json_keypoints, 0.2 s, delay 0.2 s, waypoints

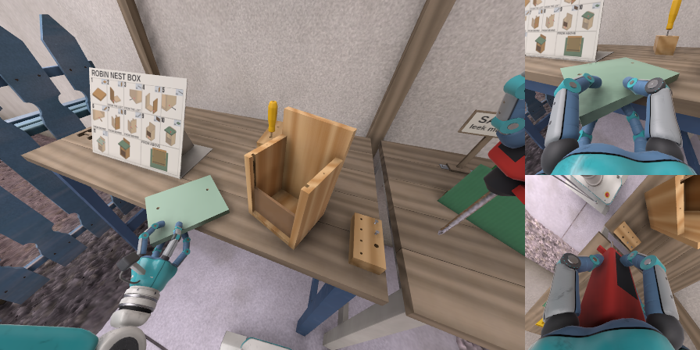R 328 -190 1171, -1 2 -100, 99 -17 -1, 34, tips 0 -25 122, 22 0 122, 0 23 122, -25 0 122. L 334 281 855, 99 17 0, 12 -70 70, 43, tips 0 28 123, 29 0 123, 0 -28 123, -29 0 123. Base. Head 12 42. Camera 158 17 1244, 73 16 -67, 21 -98 0
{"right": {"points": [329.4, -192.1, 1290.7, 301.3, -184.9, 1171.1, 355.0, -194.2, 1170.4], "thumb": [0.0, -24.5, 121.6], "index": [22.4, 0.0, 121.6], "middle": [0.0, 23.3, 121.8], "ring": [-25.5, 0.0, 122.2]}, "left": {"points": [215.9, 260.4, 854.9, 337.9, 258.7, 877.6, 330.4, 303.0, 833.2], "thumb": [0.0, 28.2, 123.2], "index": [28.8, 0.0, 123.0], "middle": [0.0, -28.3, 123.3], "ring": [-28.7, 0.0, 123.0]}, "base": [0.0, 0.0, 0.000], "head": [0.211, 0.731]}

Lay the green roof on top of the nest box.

{"right": {"points": [329.0, -191.9, 1292.3, 308.3, -185.8, 1172.5, 347.8, -193.0, 1172.1], "thumb": [0.0, 14.5, 91.6], "index": [-24.6, 0.0, 69.7], "middle": [2.0, -24.7, 71.8], "ring": [23.5, 0.0, 73.2]}, "left": {"points": [216.2, 260.7, 855.2, 337.6, 262.1, 874.9, 331.1, 300.4, 836.4], "thumb": [0.0, 23.3, 123.2], "index": [23.9, 0.0, 123.0], "middle": [0.0, -23.4, 123.3], "ring": [-23.8, 0.0, 123.0]}, "base": [-0.2, 0.0, 0.000]}
